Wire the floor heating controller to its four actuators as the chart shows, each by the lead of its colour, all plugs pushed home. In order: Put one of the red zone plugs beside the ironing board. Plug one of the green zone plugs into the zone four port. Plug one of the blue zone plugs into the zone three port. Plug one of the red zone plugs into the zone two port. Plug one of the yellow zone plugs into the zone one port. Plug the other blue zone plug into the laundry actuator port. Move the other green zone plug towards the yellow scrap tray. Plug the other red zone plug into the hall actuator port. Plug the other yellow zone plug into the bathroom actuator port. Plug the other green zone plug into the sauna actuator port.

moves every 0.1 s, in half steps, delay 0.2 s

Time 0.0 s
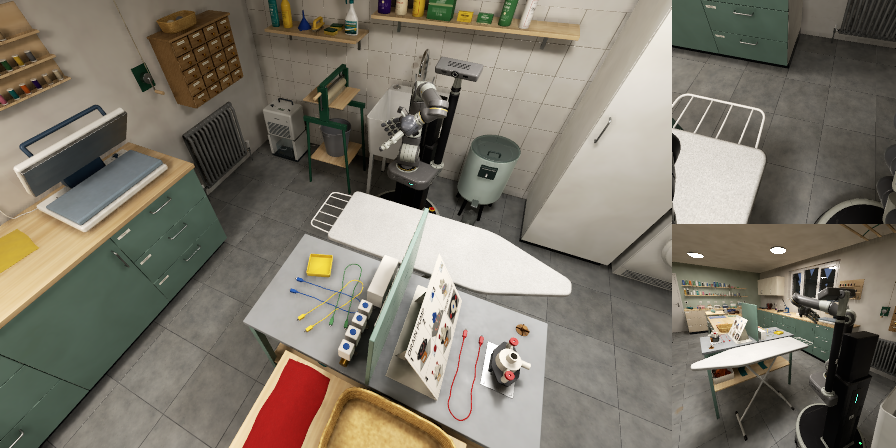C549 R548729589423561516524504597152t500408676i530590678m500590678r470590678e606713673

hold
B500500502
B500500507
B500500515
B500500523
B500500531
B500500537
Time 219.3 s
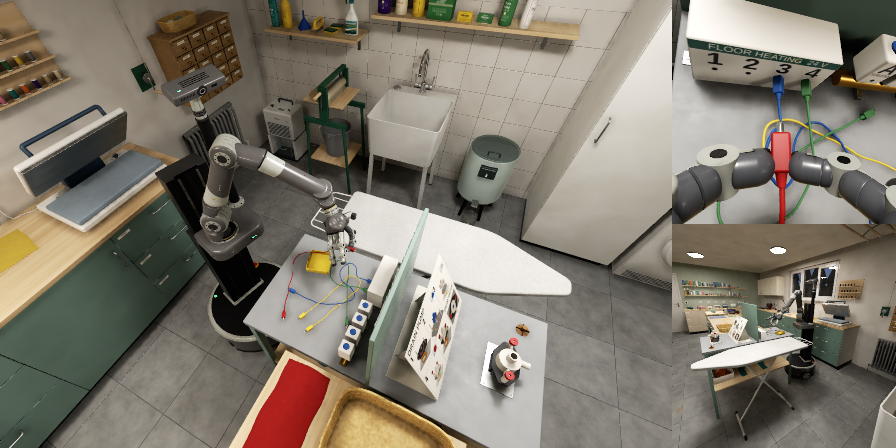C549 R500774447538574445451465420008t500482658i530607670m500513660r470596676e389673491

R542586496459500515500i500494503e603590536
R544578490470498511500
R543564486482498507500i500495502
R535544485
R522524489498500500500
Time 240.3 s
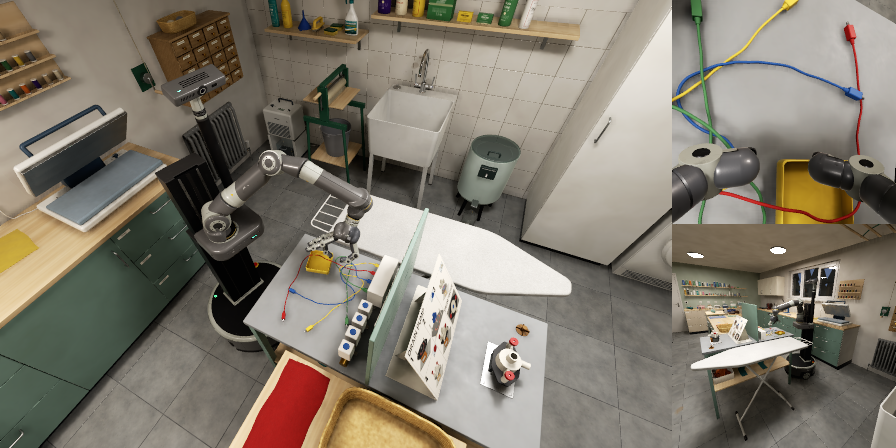C549 R481778439459581457409470529033t500471657i530625657m500527660r470624657e422702511

R416524457492570490500
R419536461492570492500
R423544465492570494500e530540493
R431552469492566496500e548572510
R443556478492558496500e550582510
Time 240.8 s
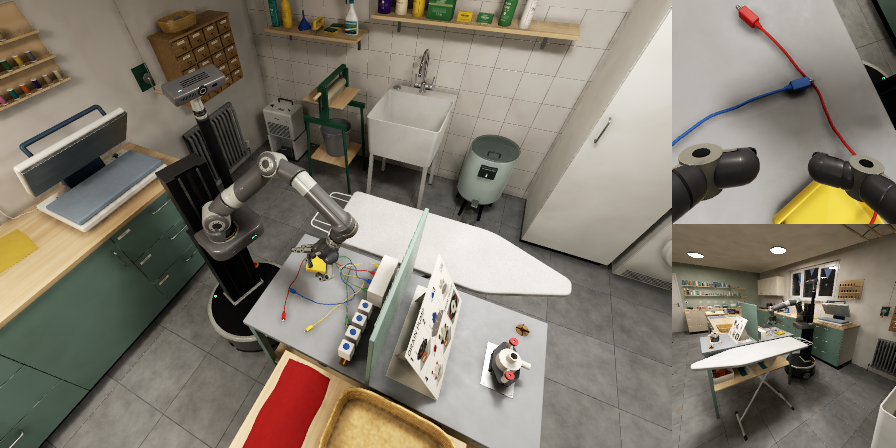C549 R457785429449585484446483582033t500471657i530625657m500527660r470624657e422701504

R455550482496540498500e540572505
R466538487498524498500e528554503
R482520493e514530505
Re504508502
hold
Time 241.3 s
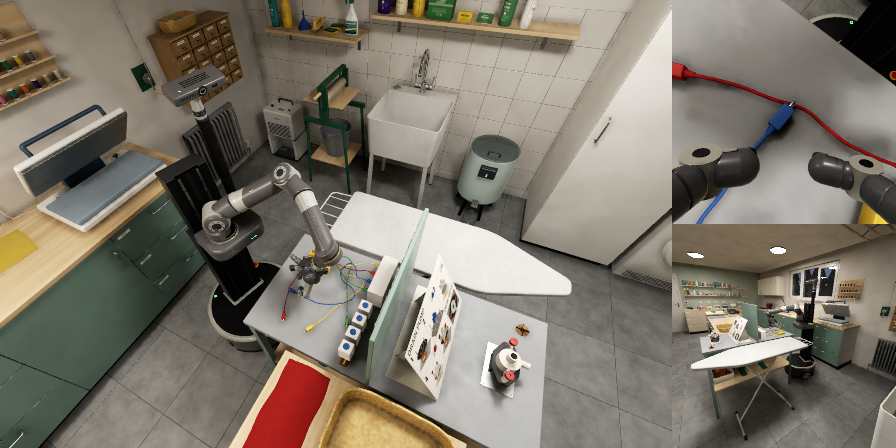C549 R442799423450586504490489599033t500471657i530625657m500527660r470624657e433719506

hold
R482516499e508522512
R466530499e513542525
R468536501498498502500e515550525
R474536499e513550521
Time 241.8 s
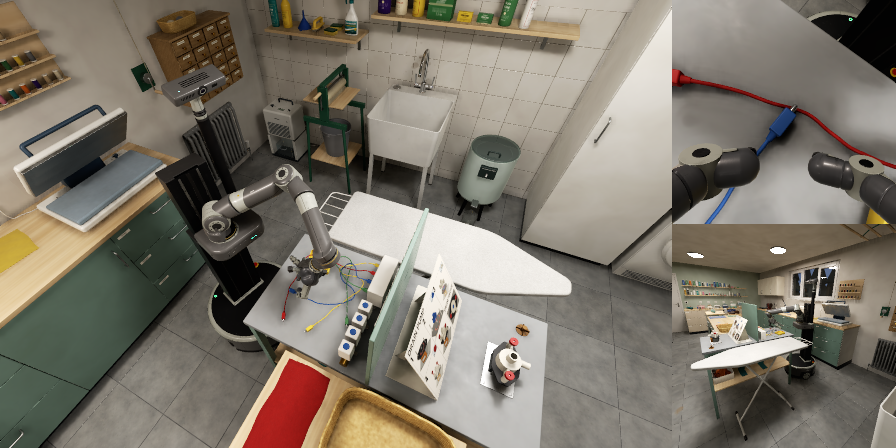C549 R440801422450586504490489599033t500471657i530625657m500527660r470624657e435722508

R482534499e512542512
R486532499
R492526500
R496520500
R498512500
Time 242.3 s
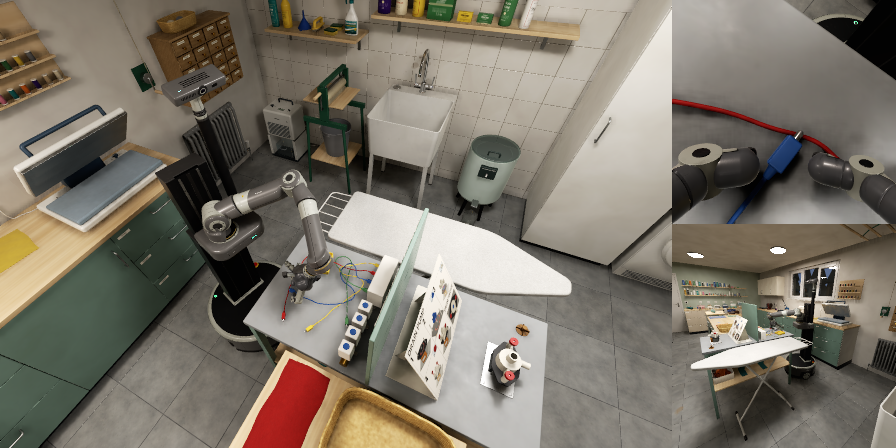C549 R434810422449586503489490599033t500471657i530625657m500527660r470624657e438734512

hold
Rt500499502
hold
Rt500502502m500496500
Rt500503502
Rt500503501m500496500
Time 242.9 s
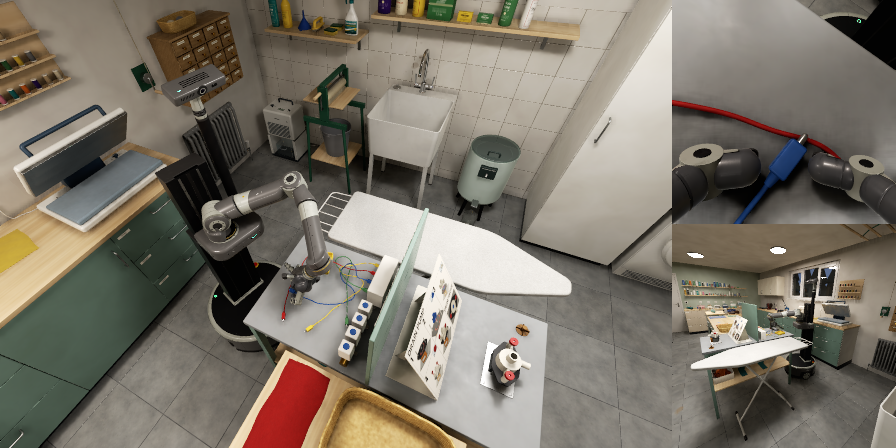C549 R433812422449586502489491599032t500472656i530625657m500527660r470624657e438736513

Rt500503501m500496500
Rm500496500
Rt500502501m500496500
Rt500503501m500496500
Rm500496500
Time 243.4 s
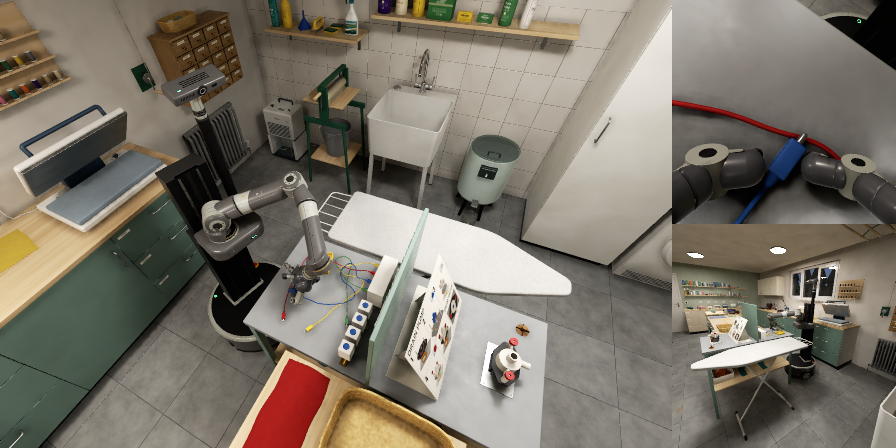C549 R433812422449586502489491599022t500476657i530625657m500521660r470624657e438736513

Rt500503501m500496500
Rt500503501m500495500
Rt500499501m500499500
Rt500501500i500499501m500496498r500498502
Rt500503499i500494505m500493497r500493506
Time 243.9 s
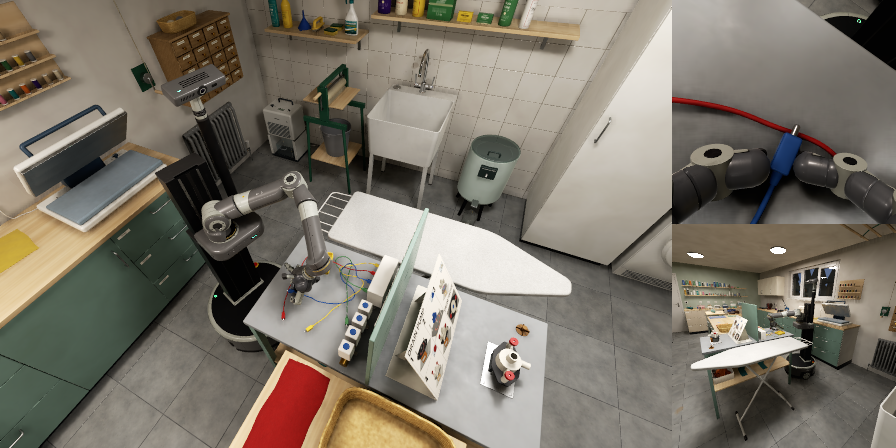C549 R433812422449586502489491599014t500479657i530625657m500516660r470624657e438736513

Ri500491508m500493497
Ri500492507r500492506
Rt500504500i500492506r500492506
R500502502i500492506m500494498
Ri500494504r500492506
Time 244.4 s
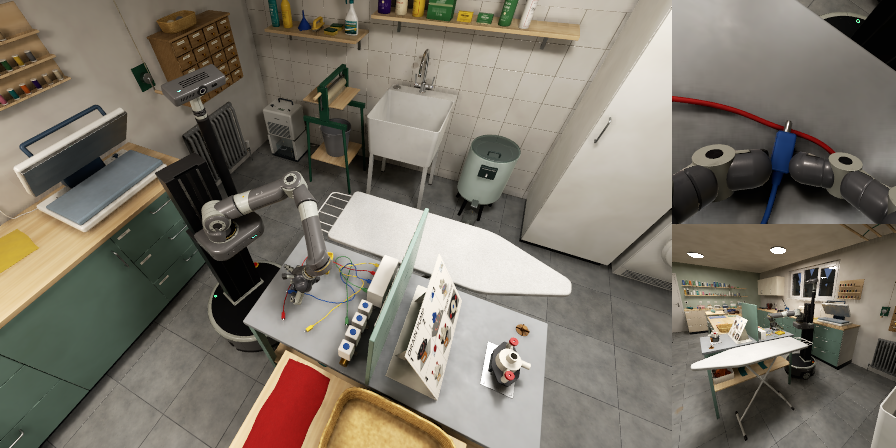C549 R433813422449586503489490599011t500479656i530617663m500514659r470621660e438735512

R500502500i500498501
hold
R500500500t500504499i500502499m500493497r500492506
R500494500
R500484498
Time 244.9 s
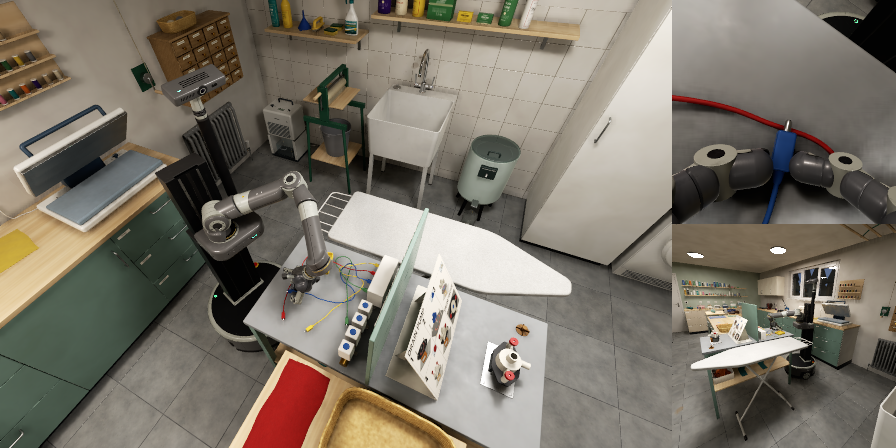C549 R433812422449586504489489599010t500480657i530604673m500514660r470618662e438735512

R498472498t500504499r500492505
R498462500r500492505
R500456500t500502500i500503498m500495498r500492505
R502458500i500505496m500496498
R500476500i500507495r500499500
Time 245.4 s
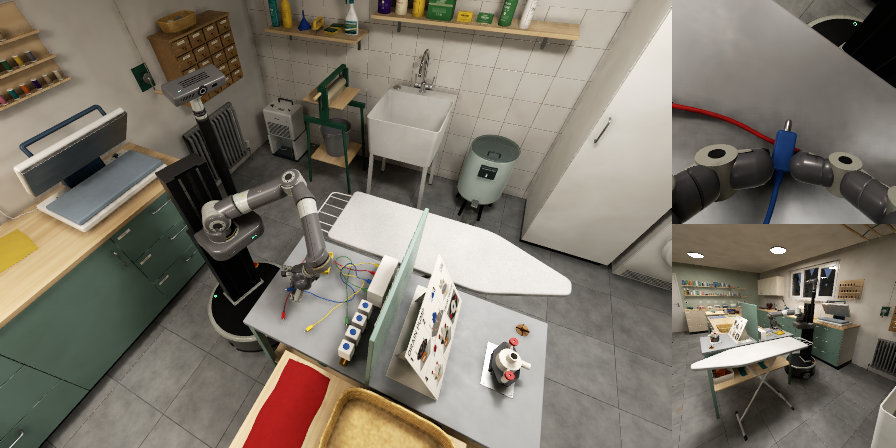C549 R433807422449586503489490599010t500481657i530607671m500514661r470608669e437731512

R500492500i500507495r500503498
Rr500505497
hold
R500500498500498500500t500503498i500503497m500495497r500504498
R508494488502486500500t500505497i500501499m500491495r500501500
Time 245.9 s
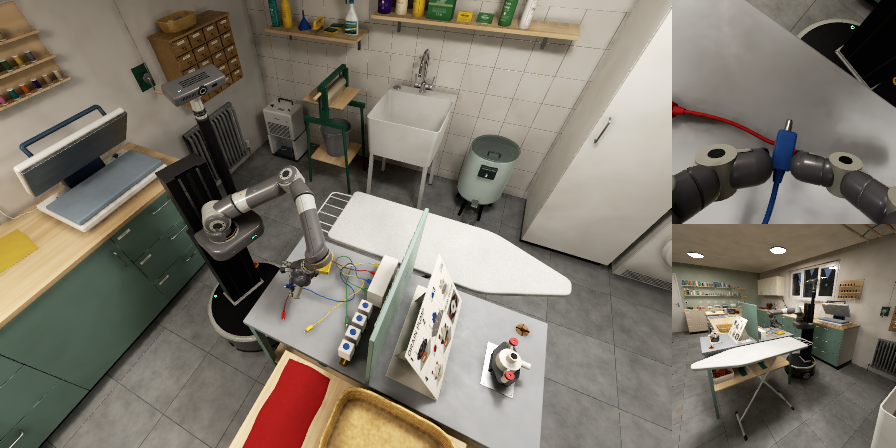C549 R433801422449586503489490599011t500480658i530613667m500514661r470606671e436728512

R517490475502472500500t500507496i500499501m500488493r500495503
R521488465504458500500t500508497i500499501m500487493
R524488459506446500500t500509496i500498501m500485492
R528488453506438500500t500510495i500497502m500483490r500495503
R528490449504434500500t500511494m500481488r500494503
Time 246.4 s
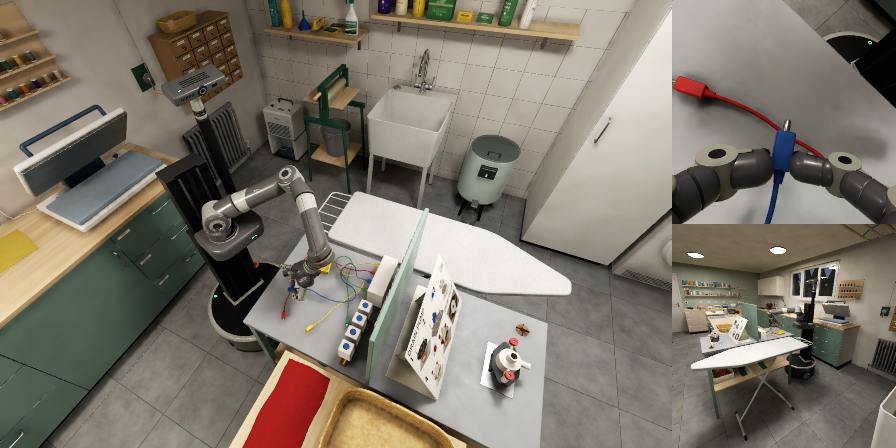C549 R436799417449586495469488594009t500481657i530612668m500513660r470605671e435726512

R528492449504432500500t500512494i500501499m500479487
R528492449504430502500t500514493m500477485
R528494449504430504500r500496501
R530494449504432504500i500503498
R530494447504432504500r500497501
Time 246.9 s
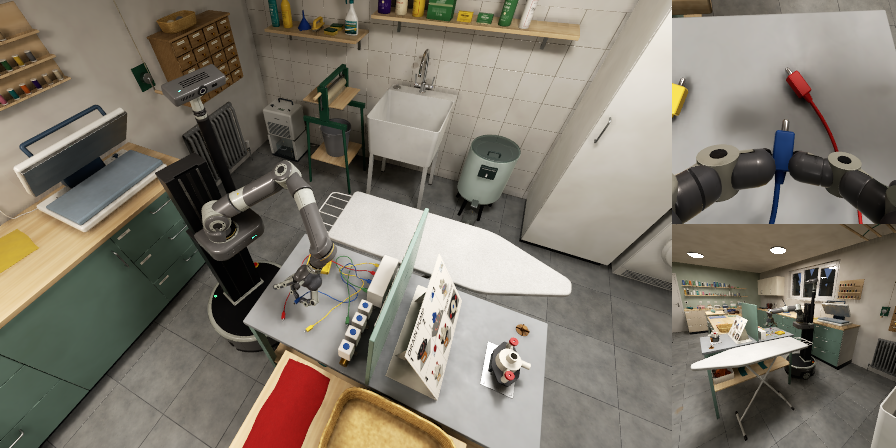C549 R444796402459586470420482557008t500482657i530605672m500513660r470598675e432719511

R528494447502432504500
R526496447500432504500
R528496449500430506500
R528496447500432506500
R528496447498432506500
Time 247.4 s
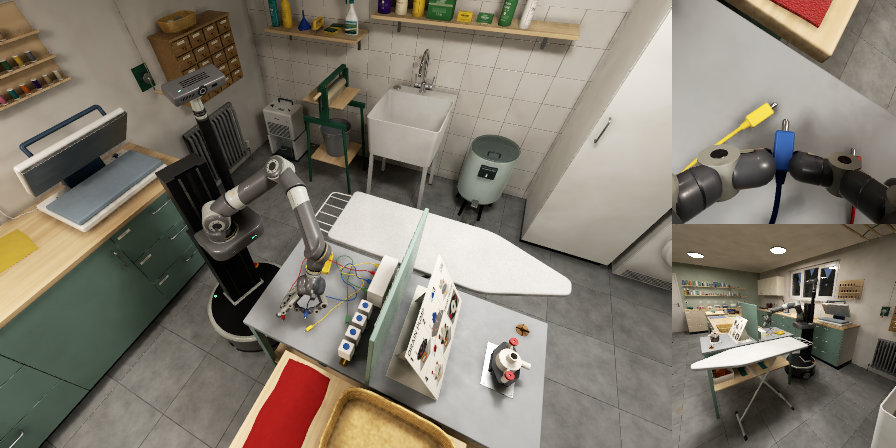C549 R452795389477586454403476502008t500482657i530604673m500513660r470594676e427707506

R528498447498432508500
R528498447498432506500
R530500449496434504500
R528498451494436504500
R532498453494442504500e453474416
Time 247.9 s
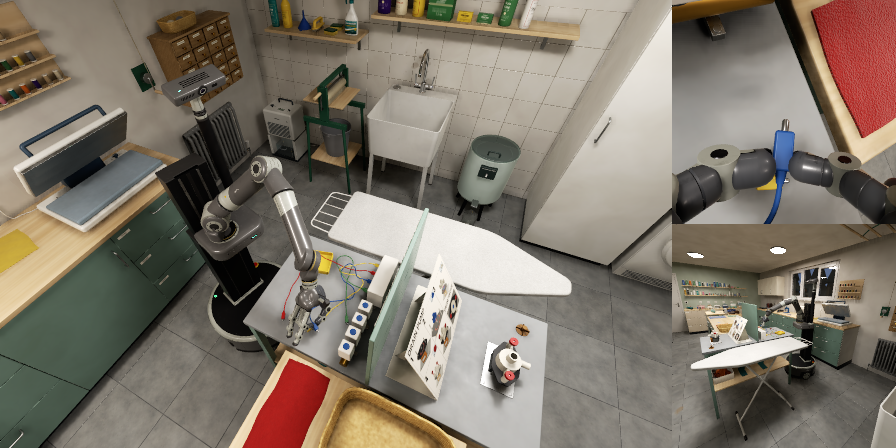C549 R462795373506585448428467438008t500482657i530604673m500513660r470594676e417693488

R532500453494446502500e465490423
R532502459496458500500e476500433
R531504465498474500500
R525504477498488500500
hold
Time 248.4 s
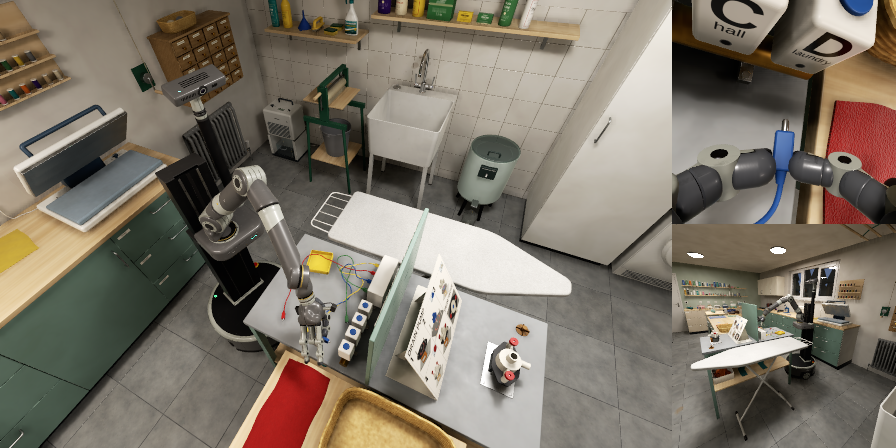C549 R472795360529583452470461413008t500482657i530604673m500513660r470594676e407689467

R500500500t500511494m500479487
R498500500500500498500t500508496i500502498m500485491r500498501
Rt500505497m500489494r500497501
Ri500503498r500499501
hold
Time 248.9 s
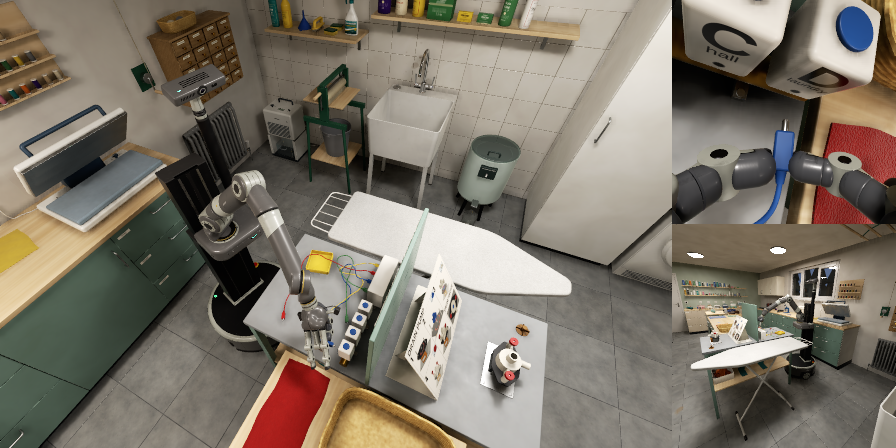C549 R475795357531583453474460412008t500482657i530604673m500513660r470594676e408690463

Ri500506496r500502500
hold
hold
R504498500498510496500
R510498498496518492500
R518500497496512494500t500507497i500506496m500488493r500500499
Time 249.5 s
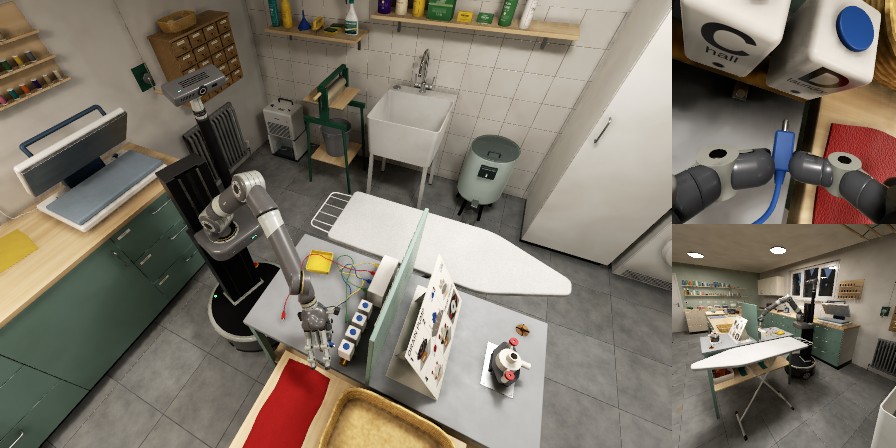C549 R475796357532583453474460412009t500481657i530602674m500513660r470594677e407690462

R520500491t500508496m500485492
R516500489i500505497m500487492
R512500494t500506497m500489494
R508498496i500504497
R506498496
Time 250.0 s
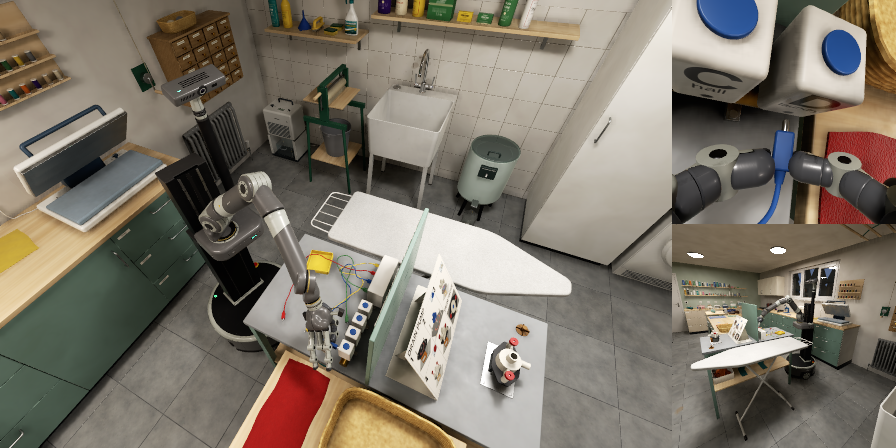C549 R479796355531580449465460415008t500481657i530603673m500513660r470594676e412694465

hold
Rt500507497m500488493
Rt500508496m500485492
Rt500510495i500506496m500483490
Rt500512494m500480488
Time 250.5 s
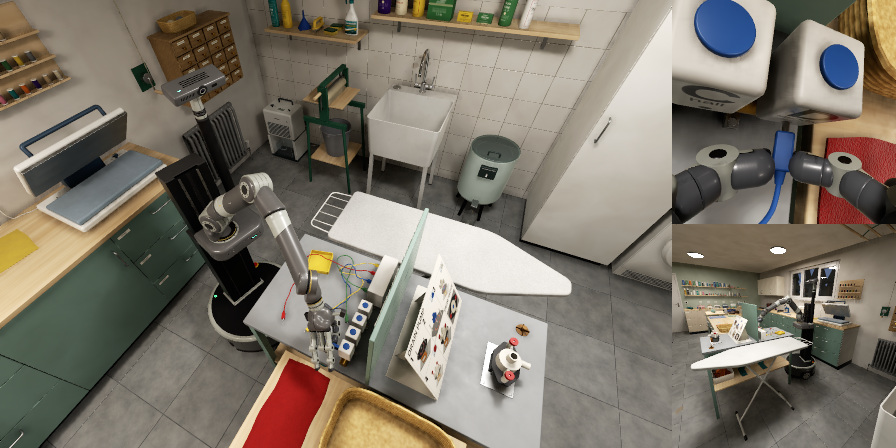C549 R480795355531580449465459415009t500481657i530602674m500513660r470594676e413694465

R504500498t500513493m500478486
R506502498m500477485
R510502496t500513493
R512502494
R516502493
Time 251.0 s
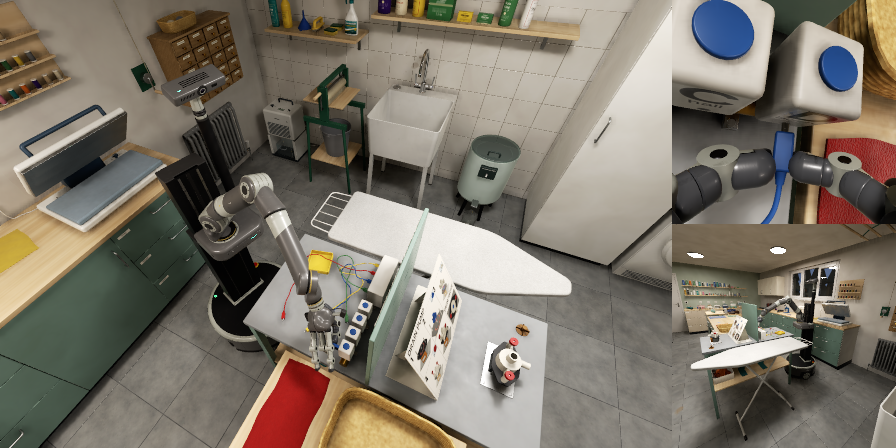C549 R481795354531580449465459415008t500482657i530602674m500513660r470594676e413695465

R518502493
R520504493
R520504493
hold
R514502497
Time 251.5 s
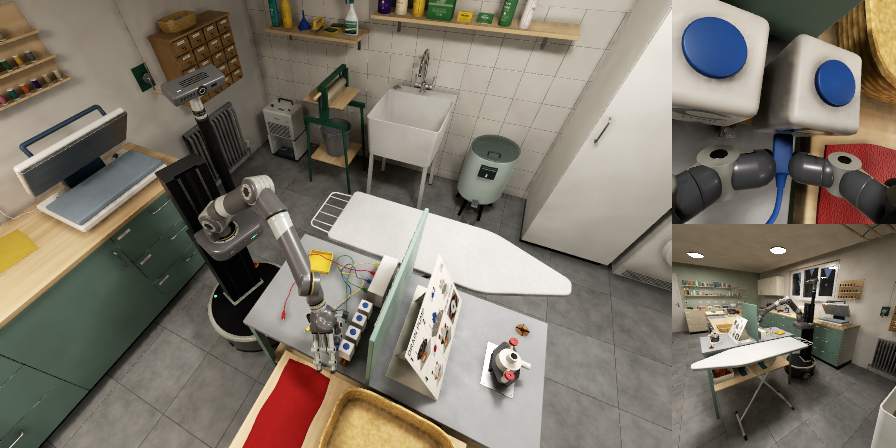C549 R482795353530580449465460415008t500482656i530602674m500513659r470594676e415696464

R508502498
R504502502
R502502502
hold
hold
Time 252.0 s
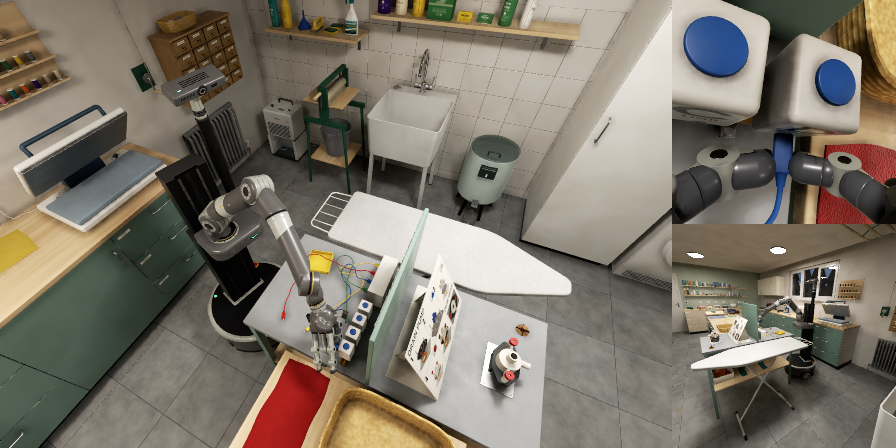C549 R482795353531580449465459416008t500482656i530602674m500513659r470594676e414696464

Rt500507497i500503498m500488494
Rt500500499i500501500m500499500
Rt500498500m500501500
Rt500497500m500502500
Rt500496500m500503500
Rt500492501i500506496m500509500r500509496
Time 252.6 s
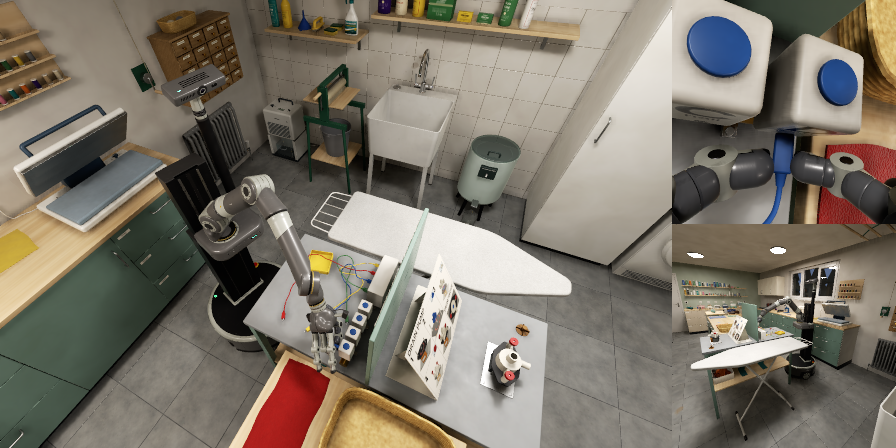C549 R482795354531580449465459416010t500481657i530602674m500514660r470594676e414696464

Rt500490501i500513491m500513499r500516491
Rt500494501m500509500r500517491
Ri500512491r500516490
Ri500511491r500513491
Rr500511491
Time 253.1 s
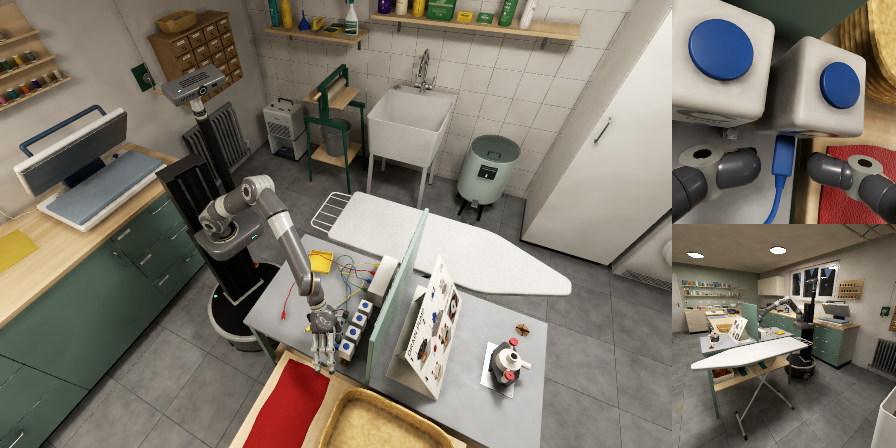C549 R483796354531580449465459415032t500472657i530614666m500527660r470610668e414696464

Ri500506495r500508494
hold
Rr500502498
hold
hold
R496488504
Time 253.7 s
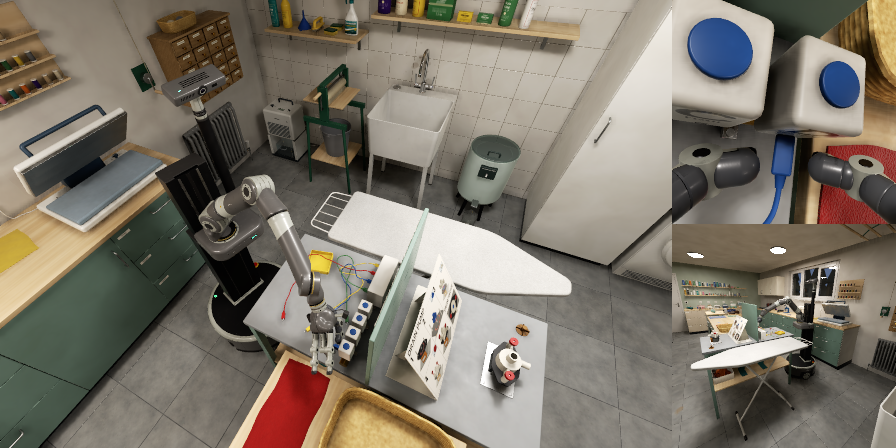C549 R483796354531580449465459415032t500471658i530625657m500527660r470624657e414696464

R491470514502502500500
R489454534504508496500
R490448558508520490500
R495458576511530484500
R507482594511534480500
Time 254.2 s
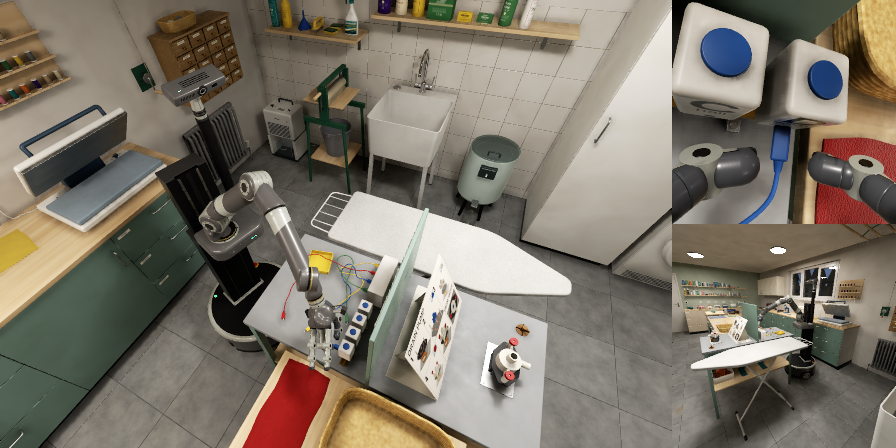C549 R481790357531581449463461416032t500471658i530625657m500527660r470624657e412692468

R514506603509538480500e505494592
R520524605507540480500e511504590
R524538597505538482500e523520589
R527548579501534484500e537542587
R526552551498528488500
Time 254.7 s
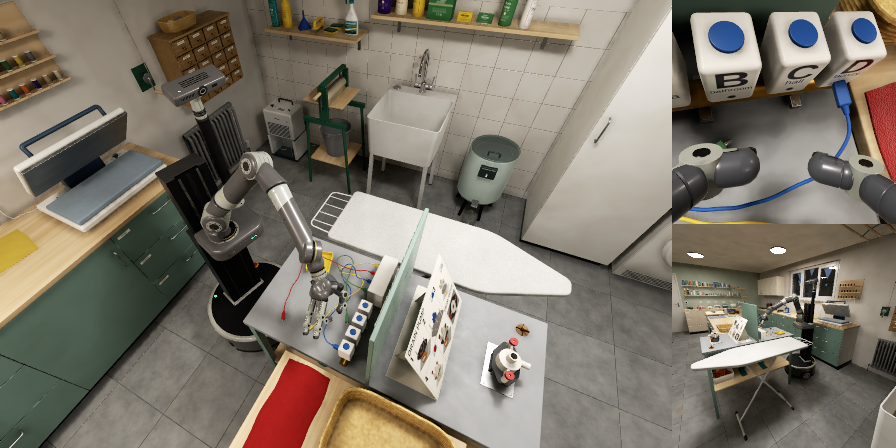C549 R483786382529580447431478431032t500471658i530625657m500527660r470624657e411688491

R519546519498518492500
R510534498500508496500
R502516494
hold
hold
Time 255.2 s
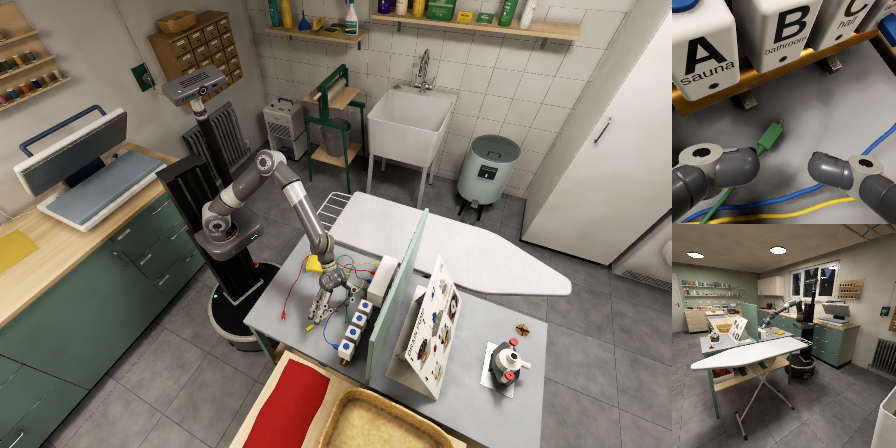C549 R488798393524577441416487448032t500471658i530625657m500527660r470624657e420699505

R500500500
R504508494
R515522487
R521534481500502502500
R519536483
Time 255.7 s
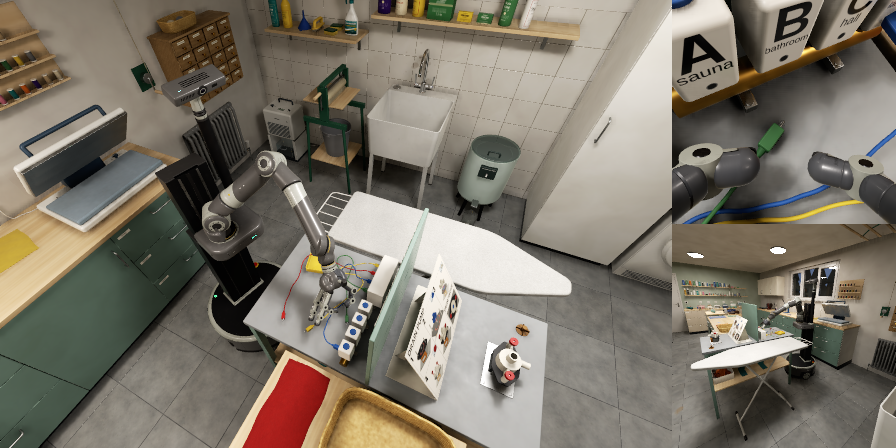C549 R489799393525577441416487448032t500471658i530625657m500527660r470624657e421699504

R512534488
R508532492
R504528494
R502524498
R500516500
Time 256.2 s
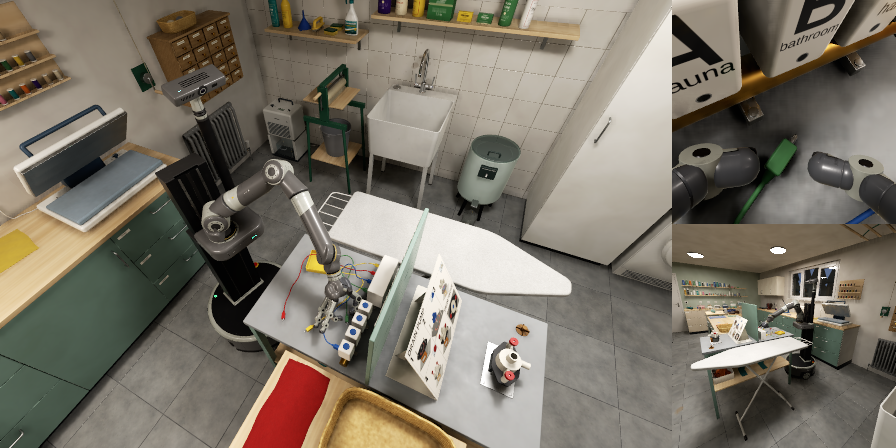C549 R493809389523577441415486449032t500471658i530625657m500527660r470624657e427707500

hold
hold
Rt500502501m500497500
Rt500504501m500495500
hold
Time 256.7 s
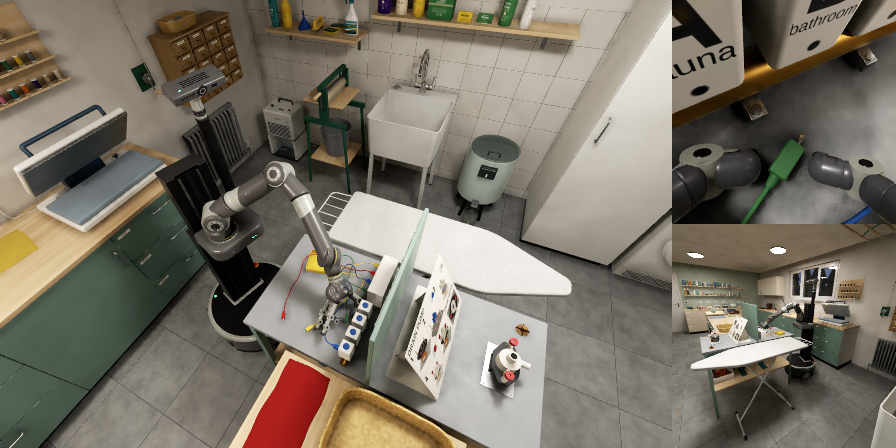C549 R494812389524577441415487448032t500472657i530625657m500527660r470624657e428708499

Rt500503501m500495500
Rt500502501m500495500
Rt500502501m500495500
Rt500503501m500495500
Rt500503501m500495500
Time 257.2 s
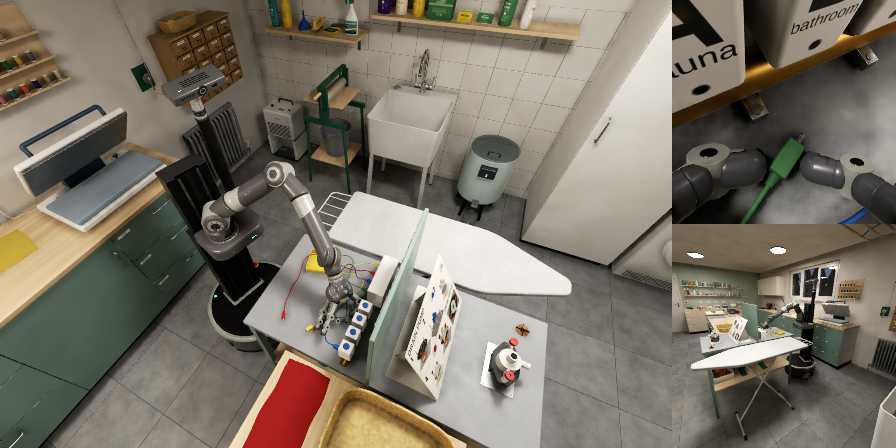C549 R494812389524577441415487448021t500476657i530625657m500520660r470624657e428708499

Rt500500501m500495500
Rt500500499m500498499
Rt500502499i500498502m500495497r500497503
Rt500505498i500493506m500493496r500493506
Ri500491508r500493506
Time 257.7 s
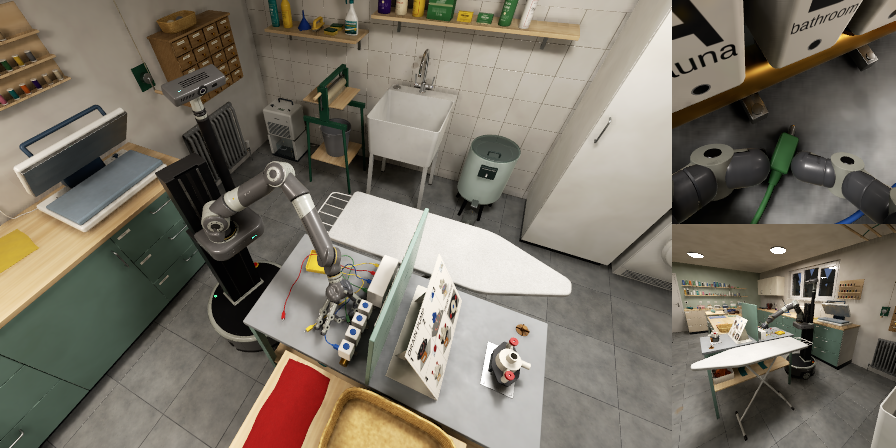C549 R494812389524577441415487448014t500478657i530625657m500515661r470624657e428708499

Ri500491507r500492506
R498500498i500492506r500492506
Ri500493505r500492506
R500500500i500497502m500494497r500492505
Rr500492505
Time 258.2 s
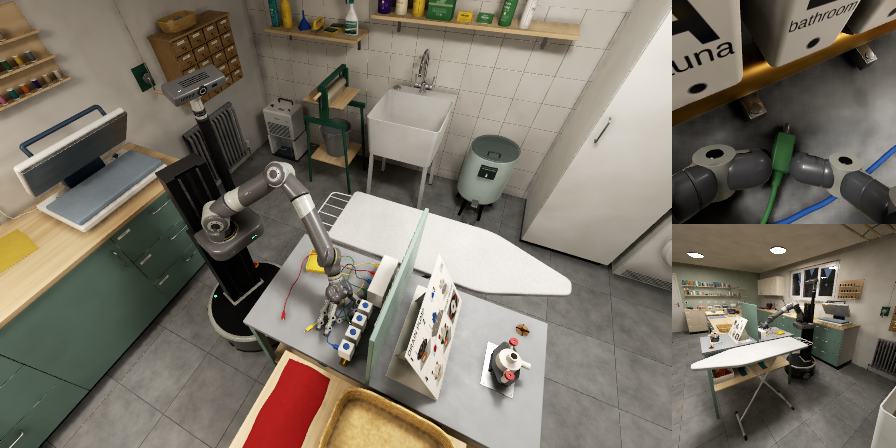C549 R493812389523577441415486448011t500480656i530612668m500514659r470617663e429709499

R502498500i500501499r500492505
R502492500500500498500t500504499r500492505
R502484500
R500472500r500492505
R500462500t500502500m500495498r500492504
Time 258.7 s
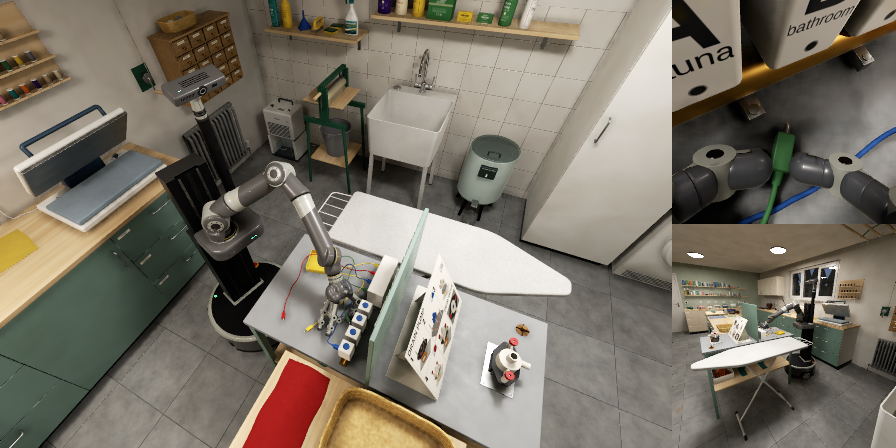C549 R493811389523577441415485449010t500480657i530604673m500514659r470611667e429709500

R500456500t500501500i500507495m500497499r500494503
R500458500i500510493r500500501
R500472500i500511493r500505498
R498490498i500510493r500506497
R500500498
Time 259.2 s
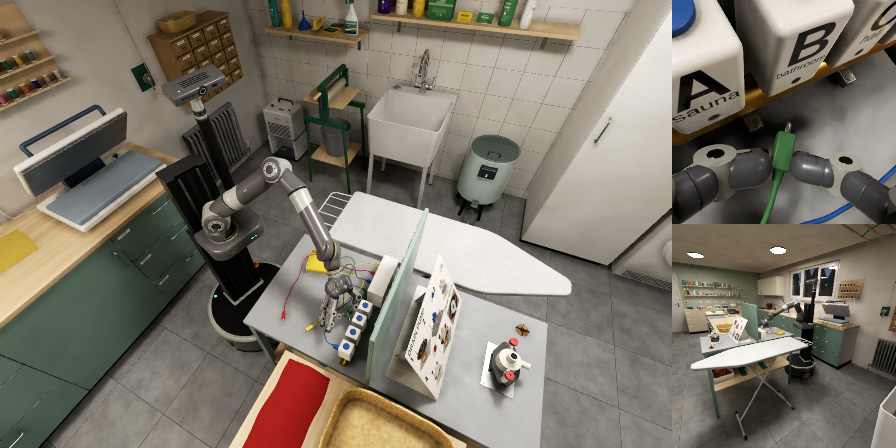C549 R493801389524577441415486449011t500480657i530604672m500514660r470602672e425704502

Ri500504497r500503498
R498500500500502500500i500500499
R480492503500510500500
R460484509500520500500
R435476516500536500500i500497502m500496498r500501499
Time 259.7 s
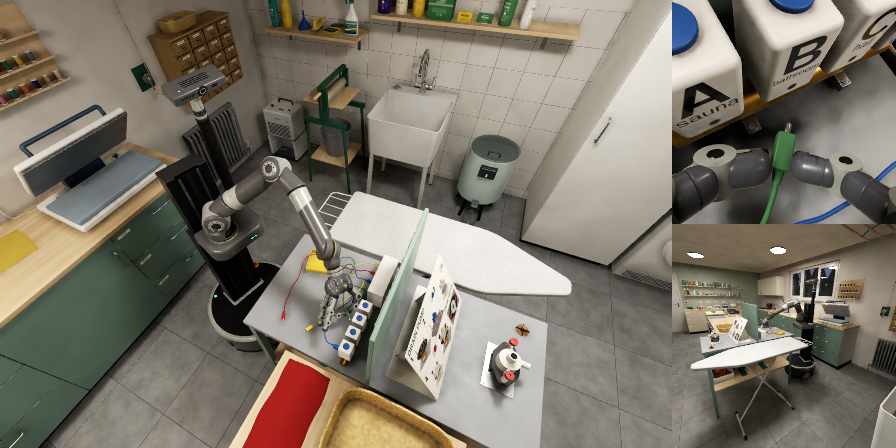C549 R493800389523577441415486449011t500480657i530614666m500514660r470608669e425704502

R417472521500550500500t500502499i500495503r500499500
R409480533500558502500t500503499i500494504m500495497r500497502
R404494542500562502500i500493504m500494497r500495503
R408510553500564502500i500493504r500494504
R414522563500564502500t500504499i500492504m500493497r500492504
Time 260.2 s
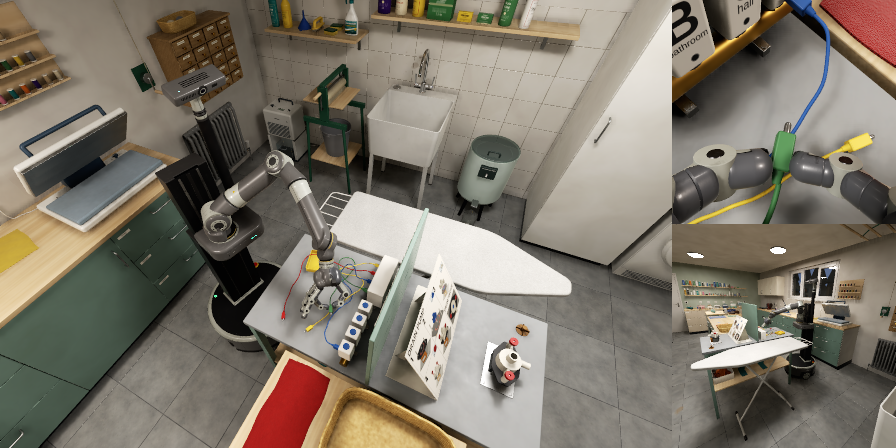C549 R474794394501577437402487483011t500480657i530609669m500514660r470607669e426711518

R421528573500562504500i500493504r500492504
R431532582500560504500i500494503r500494503e505554538
R443542576500554502500i500495503r500496502
R454548564502546502500
R468546543502528504500
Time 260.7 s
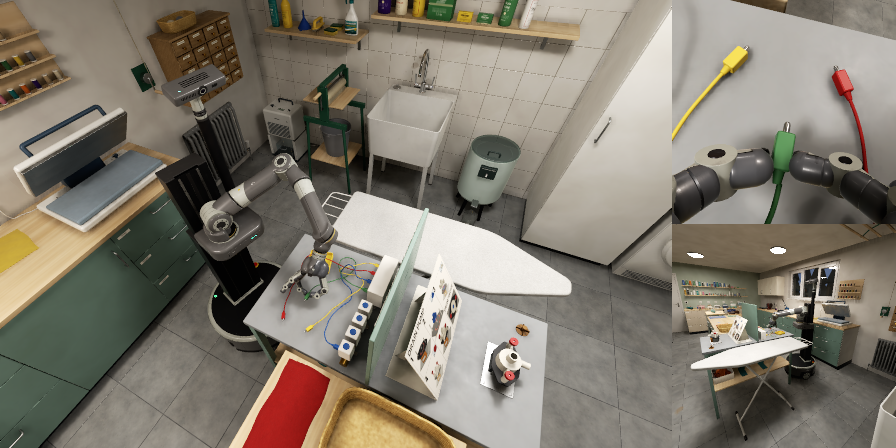C549 R451800412466577446409488540010t500480657i530598674m500514660r470597675e427727534

R483536523502512502500
R492526510
R496522504
R498520502
hold
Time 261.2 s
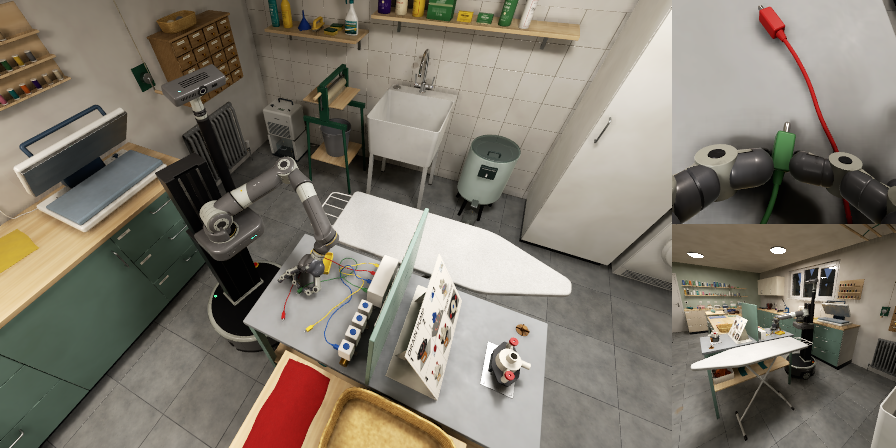C549 R443809423454577456420486559010t500481657i530595676m500514660r470597675e428734537

hold
hold
R498512504498500500500t500502499m500496498r500498501
R498510504500500504500t500501500m500499500r500499500
Rt500499500m500501500r500501499
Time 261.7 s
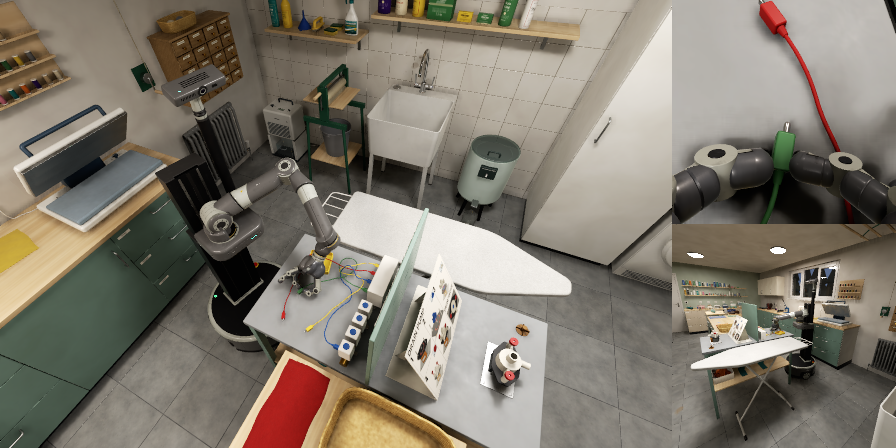C549 R443810423452577458421483558010t500481657i530595676m500514660r470597675e429734536

Rt500497500m500503500
R498502502498502496500t500495500m500504499r500501500
R500500502498502496500t500493500i500507497m500509499r500508497
R508484508494498492500t500495500i500517491m500507500r500516492
R511460514490494490500t500498500i500522486m500505500r500517490
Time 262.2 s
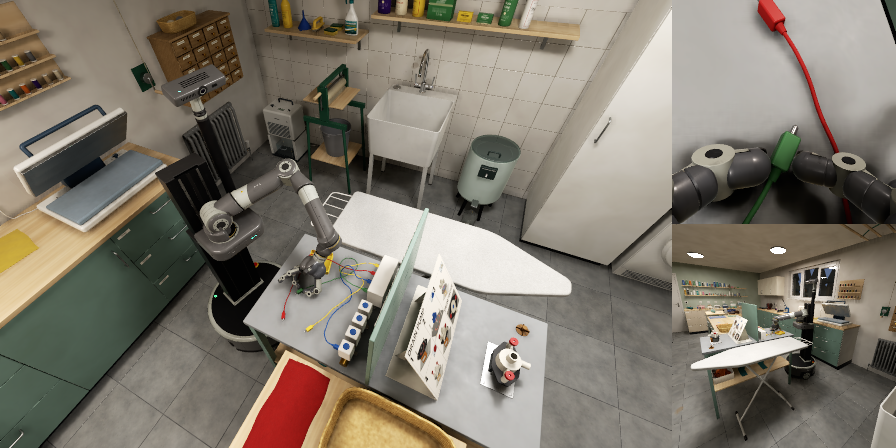C549 R443811423450576459421479558014t500479658i530595676m500516661r470597674e430735534

R500434506494478492500i500519487r500518488
R478422487500460496500i500512491r500513490
R448436458502450496500i500508494
R424462433502448498500i500504496r500504496
R421490425502448498500e449390462
